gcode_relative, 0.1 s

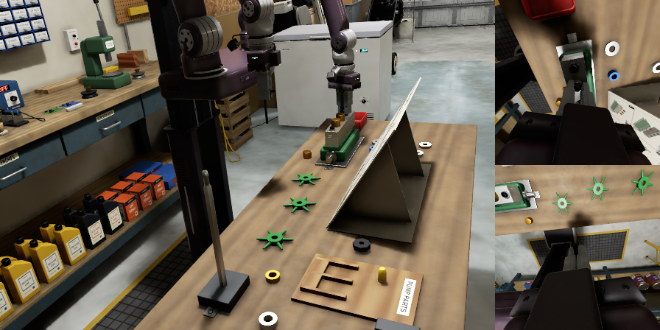R 279 -249 1078, 0 0 -100, 8 -100 0, 5. L 400 93 930, 0 0 -100, 93 -36 0, 15. Base. Camera 772 -1284 1385, -44 80 -40, 89 44 -11

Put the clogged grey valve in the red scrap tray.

T1 G91 G1 X0.0 Y0.0 Z0.0 A0.0 B0.0 C0.0 S0.0
T2 G91 G1 X0.4 Y0.9 Z9.0 A0.0 B0.0 C0.0 S12.1
